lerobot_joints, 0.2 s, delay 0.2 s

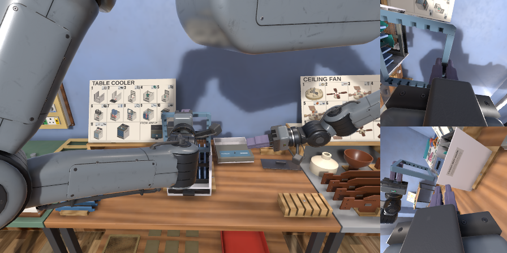R joints -38 47 -26 107 -12 27 63, 221 -147 216, 51 82 -25, 36 -47 -80, 10. L joints -21 39 -67 119 50 14 97, 284 67 339, 92 -40 0, 0 0 100, 11. Torso joints 682. Base. Camera -309 277 608, 84 -32 -44, -36 -93 -3
{"right_j1.pos": -38.0, "right_j2.pos": 47.2, "right_j3.pos": -25.5, "right_j4.pos": 106.6, "right_j5.pos": -12.2, "right_j6.pos": 26.8, "right_j7.pos": 63.2, "right_grip.pos": 10, "left_j1.pos": -21.1, "left_j2.pos": 38.6, "left_j3.pos": -66.8, "left_j4.pos": 118.6, "left_j5.pos": 50.1, "left_j6.pos": 13.8, "left_j7.pos": 96.8, "left_grip.pos": 12, "t1.pos": 682.4, "forward.pos": 0.0, "left.pos": 0.0, "turn_left.pos": 0.0}

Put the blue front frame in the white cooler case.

{"right_j1.pos": -38.0, "right_j2.pos": 47.2, "right_j3.pos": -25.5, "right_j4.pos": 106.6, "right_j5.pos": -12.2, "right_j6.pos": 26.8, "right_j7.pos": 63.2, "right_grip.pos": 11, "left_j1.pos": -21.0, "left_j2.pos": 38.0, "left_j3.pos": -66.5, "left_j4.pos": 116.7, "left_j5.pos": 49.9, "left_j6.pos": 14.6, "left_j7.pos": 97.9, "left_grip.pos": 0, "t1.pos": 682.4, "forward.pos": -0.1, "left.pos": 0.0, "turn_left.pos": 0.0}
